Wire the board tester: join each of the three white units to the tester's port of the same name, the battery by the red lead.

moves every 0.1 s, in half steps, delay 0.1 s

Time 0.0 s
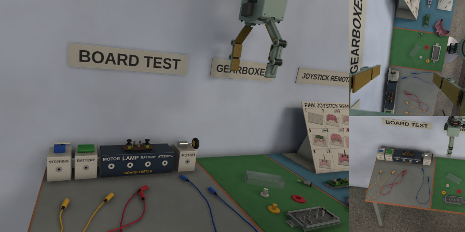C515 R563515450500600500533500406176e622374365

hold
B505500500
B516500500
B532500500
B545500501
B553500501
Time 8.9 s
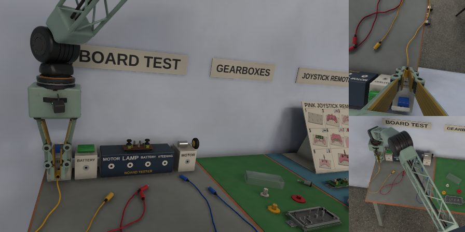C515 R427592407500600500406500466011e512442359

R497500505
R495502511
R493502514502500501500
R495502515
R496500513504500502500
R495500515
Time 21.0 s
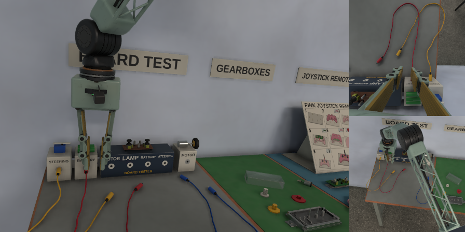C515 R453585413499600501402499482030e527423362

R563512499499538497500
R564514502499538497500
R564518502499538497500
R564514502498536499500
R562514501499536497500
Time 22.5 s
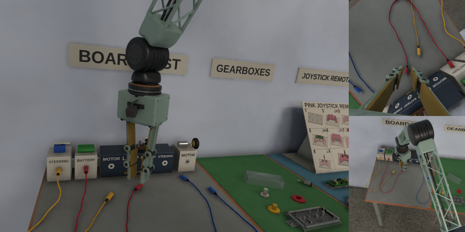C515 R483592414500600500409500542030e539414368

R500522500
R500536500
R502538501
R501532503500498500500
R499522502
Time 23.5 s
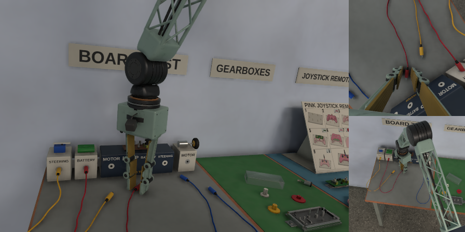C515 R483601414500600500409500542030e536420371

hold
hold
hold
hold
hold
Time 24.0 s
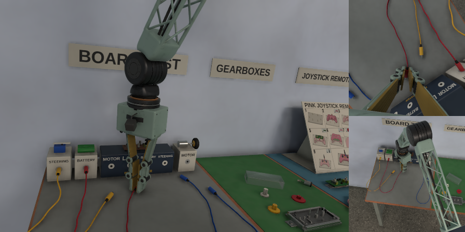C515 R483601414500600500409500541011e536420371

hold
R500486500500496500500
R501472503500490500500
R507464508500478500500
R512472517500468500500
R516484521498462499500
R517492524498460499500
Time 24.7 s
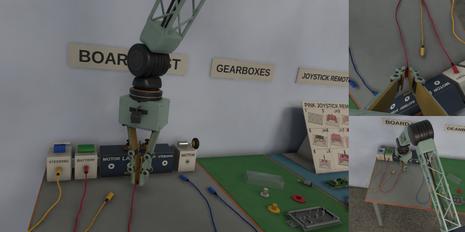C515 R484595416500600500404500528011e539416370

R517496524500462500500
R517494524502462501500
R517494524502462501500
R517496524501462498500
R518496527501462498500
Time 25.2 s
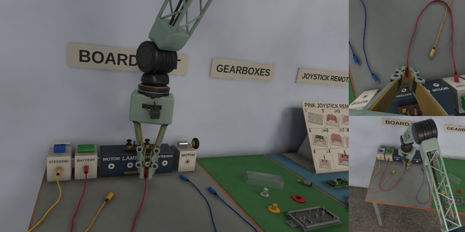C515 R488593422499600500400499493011e543416373

R515496529501464498500
R507496530500474500500
R499500524500486500500
R497502514
R499500506
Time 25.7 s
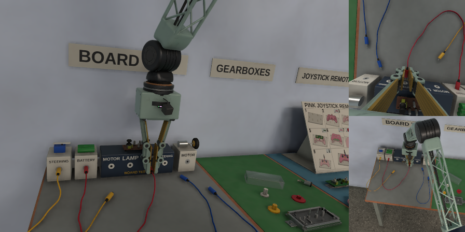C515 R491593429500600499406500467011e545417377

hold
R500500500502500501500
R500500500
hold
hold
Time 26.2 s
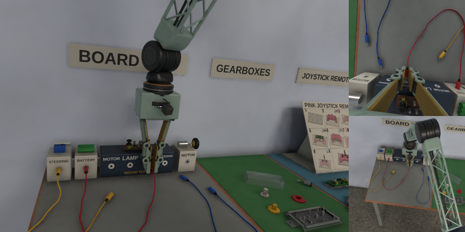C515 R491593430500600500406500467011e545417377

R497500505
R495500511
R495500515
R494500517502500501500
R494500517504500502500
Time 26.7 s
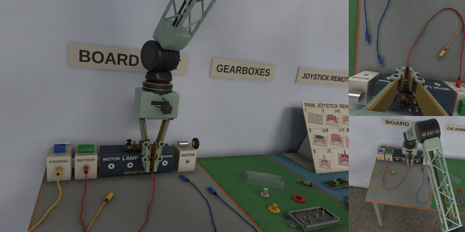C515 R490593432500600500406500467011e545418378

R494500517505500503500
hold
hold
hold
R493500514504500502500
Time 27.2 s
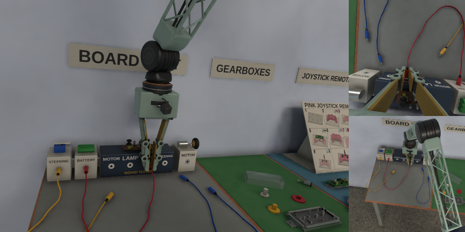C515 R490593433499600501406500467011e545418379

R492500521505500503500
hold
hold
R496500509504500502500
R497498505500500500500
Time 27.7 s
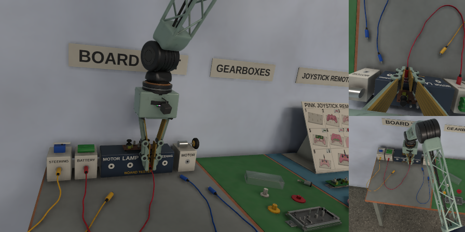C515 R489593434499600501406500467011e545419379

R500498500
R502498496498500499500
hold
R502498496
hold
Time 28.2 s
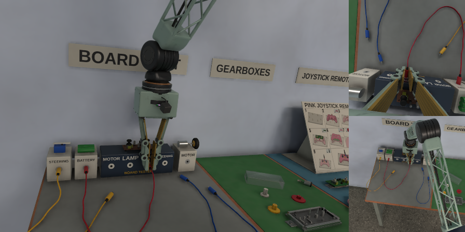C515 R489593434500600500406500467011e545419379

hold
R502498496500500500519
hold
hold
hold
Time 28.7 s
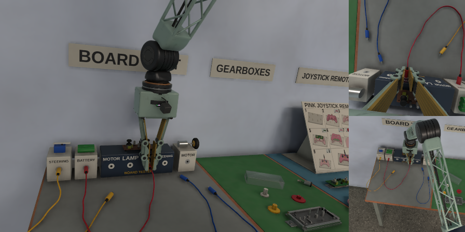C515 R490593434500600500406500467016e545419379

hold
hold
R501494498
R504482493
R502468483500502500500
R495462473500506500500
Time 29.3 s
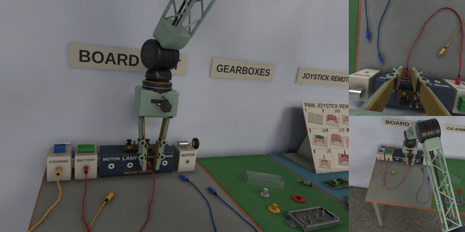C515 R490591433500600500406500467030e545417378

R480472459498514499500
R461486443498524499500
R447498432499530497500
R440504426501534498500
R439504424500534500500
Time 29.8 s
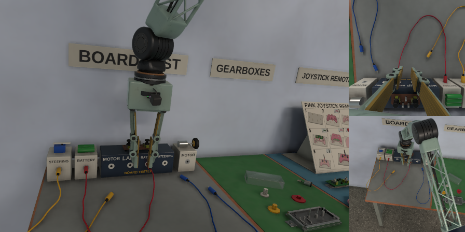C515 R483585421500600500402500482030e542412370

R438502423497536501500
R441502429497534501500
R448502437499530502500
R462502450499522502500
R476500468499514502500
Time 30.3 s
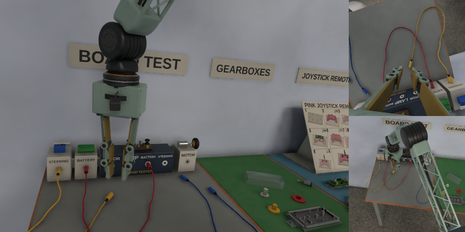C515 R468586403501600501401501512030e533413358

R487500485497508501500
hold
R498500499
hold
hold
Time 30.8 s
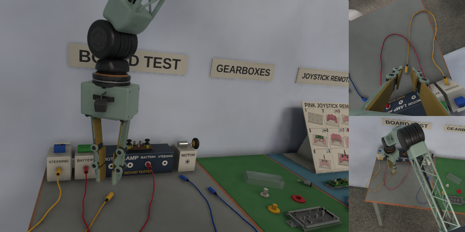C515 R465586398501600500402500520030e531413355

hold
R500516500
R502536501
R502558501500498500500
R502566501
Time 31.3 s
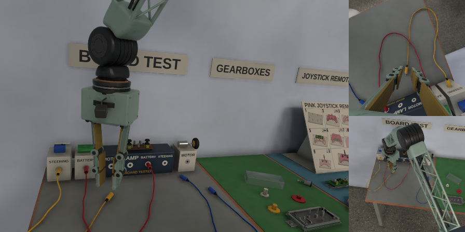C515 R465591398500600500402500519030e529416356

R502556501
R502536501
R500514500
hold
hold
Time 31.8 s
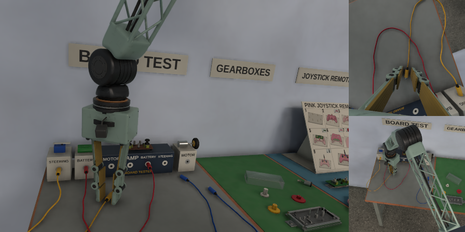C515 R465601399500600500402500519030e525423359

R501500498500500500470
hold
hold
hold
hold
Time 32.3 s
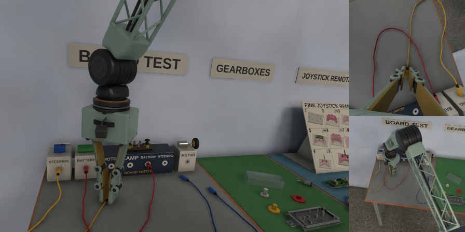C515 R465601398500600500402500519012e525423359

hold
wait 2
R500486500500498500500
R500468500
R502446501500496500500
R503438504500494500500
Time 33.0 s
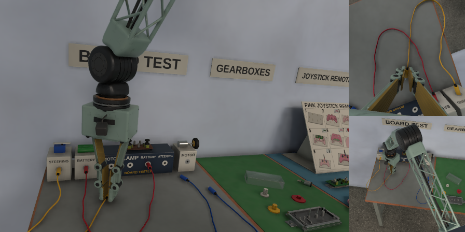C515 R465598398500600500402500518011e526421359

R515448514500490500500
R533464527498486499500
R556486545498480499500
R571494559498476499500
R579502565500474500500
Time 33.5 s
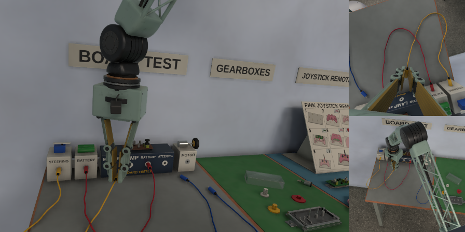C515 R473587405499600500400500505011e537412362

R583500567501472498500
R586500566501472498500
R584500565502474496500
R577504562502476496500
R570510557502476496500
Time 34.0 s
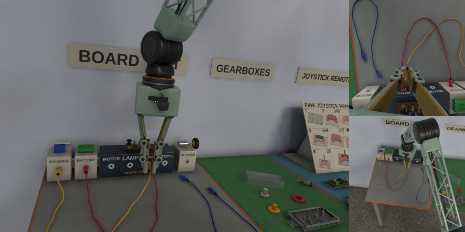C515 R492587421499600499402499483011e547410372

R558522550501480498500
R542530543501484498500
R522524533
R506514525503496499500
hold
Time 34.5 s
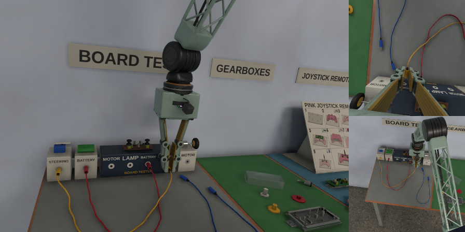C515 R505592433499600498406499467011e553413381

R497500505503500499500
hold
hold
hold
R499500506
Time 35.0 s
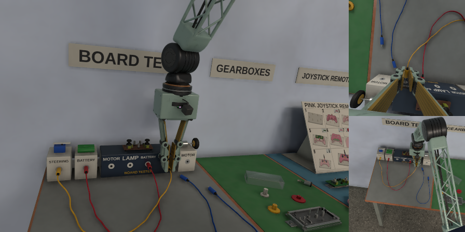C515 R505593435500600500406500467011e553414382

R497500512
R494500517502500501500
R494500517504500502500
R495500515
R494500517505500503500
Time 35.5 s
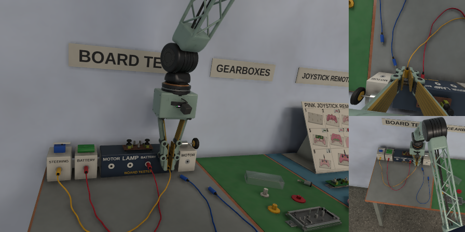C515 R504593437500600500406500467011e552415383

hold
hold
hold
R492498516
R491500522
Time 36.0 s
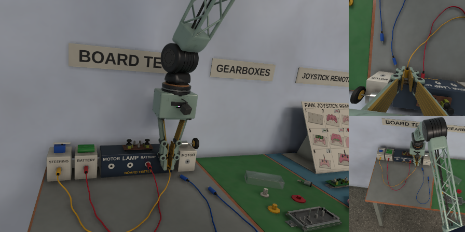C515 R504593438500600501406500467011e552415383

R490500526505500503500
R489500528507500504500
hold
hold
R493500514505500503500
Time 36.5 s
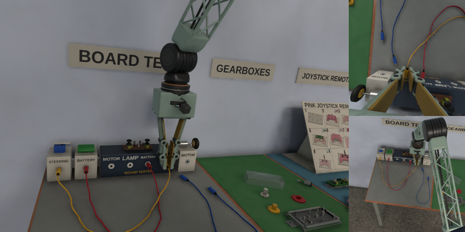C515 R504593439500600500406500467011e552416384

R496498509504500502500
R499498502502500501500
R502498496500500500500
R502498496
R502498496
hold
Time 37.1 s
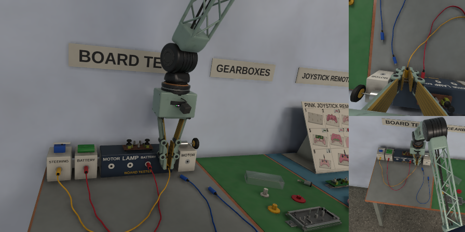C515 R504593439500600500406500467011e553416384

hold
R502498496500500500519
hold
hold
hold
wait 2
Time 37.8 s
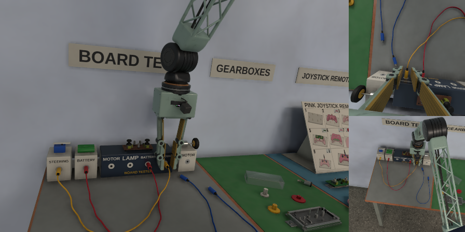C515 R504592438500600500406500466030e553415383

R502492496
R503478490
R511464487500496500500
R522462486500486500500
R537476489498476499500
R546492493498468499500
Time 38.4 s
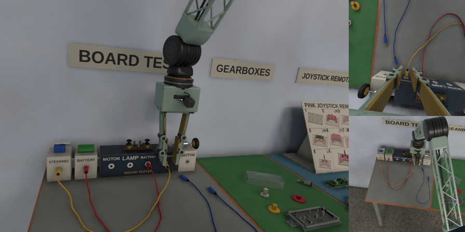C515 R506587436499600501407500463030e555410380

R553512497498464499500
R553528497498462499500
R545532500499468497500
R530530499501478498500
R516518499501488498500
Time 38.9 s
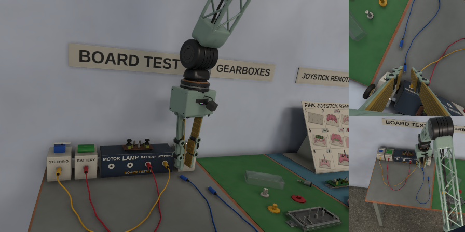C515 R518590435499600500423499437030e561408383

R507508499
hold
hold
hold
hold
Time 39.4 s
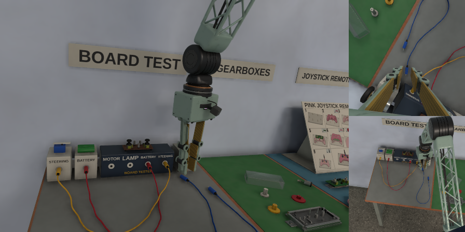C515 R520592435500600500426500432030e561409384

R500510500
R500522500500498500500
R500534500
R500538500
R500532500
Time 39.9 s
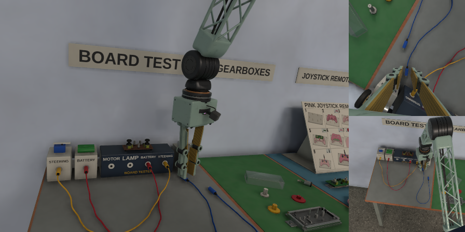C515 R520597435500600500427500432030e560412385

R500522500
R500508500
hold
hold
R500500500500500500490
R500500500500500500470
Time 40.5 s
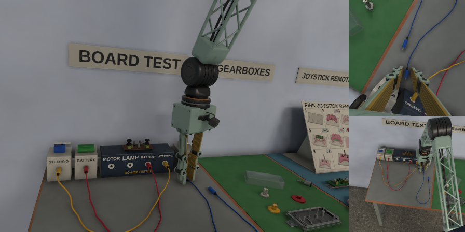C515 R520601435500600500427500432030e558415388

hold
hold
hold
hold
hold
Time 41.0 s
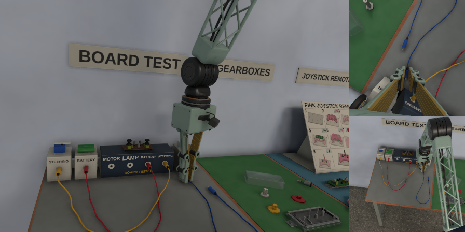C515 R520601435500600500427500432011e558415387

hold
R500484500
R499466502500502500500
R498444499500504500500
R494438499498506499500
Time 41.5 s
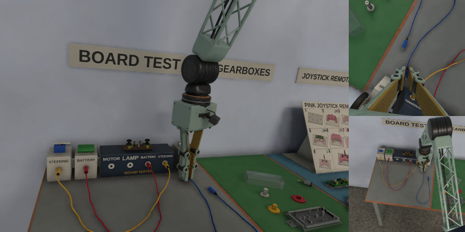C515 R520598435500600500426500432011e559413386

R476448490498508499500
R452468485498510499500
R423488476500514500500
R403496471500518500500
R393500468500518500500
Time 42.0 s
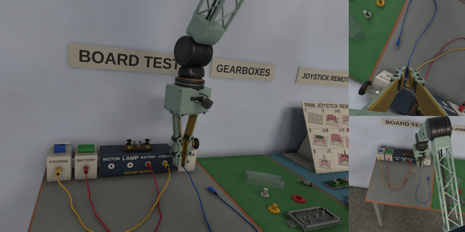C515 R511587432500600500421500439011e557408379

R394504466499518502500
R394504466501518503500
R396508467500520504500
R396518467500520504500
R401524470500520504500
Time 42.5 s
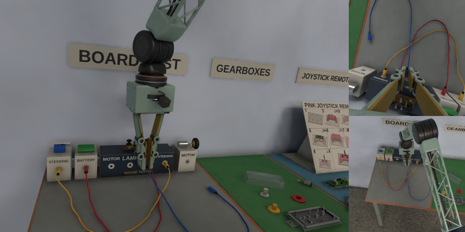C515 R484587423502600500412501453011e542415372

R414522476500518504500
R429518485500514504500
R454510498500508504500
R475506510
R491502514
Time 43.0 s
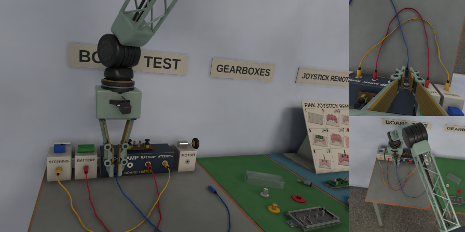C515 R464592418501600500406501466011e530424368

R498502508499500502500
hold
hold
hold
R497500505
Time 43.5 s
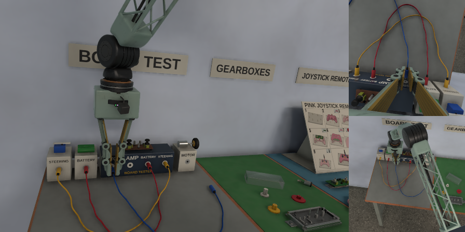C515 R463592420500600500406500466011e530425369

R497500512
R495500515502500501500
R494500517504500502500
R494500517
R494500517504500502500
